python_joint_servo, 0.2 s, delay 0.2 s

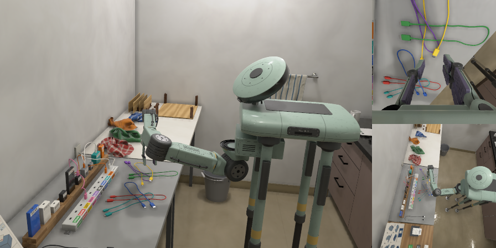R joints -26 107 84 101 -109 -99 167, 656 -202 931, -5 9 -99, -90 -44 0, 42. Torso joints 618. Base. Camera 281 1556 1734, 10 -94 -31, -99 -12 4
arm.servo_j([-0.447, 1.870, 1.458, 1.755, -1.909, -1.720, 2.920])
arm.gripper.move(0.042)
torso.move(0.618)
base.move(0.000, 0.000, 0.000)

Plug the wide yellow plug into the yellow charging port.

arm.servo_j([-0.406, 1.871, 1.480, 1.745, -1.912, -1.746, 2.929])
torso.move(0.619)
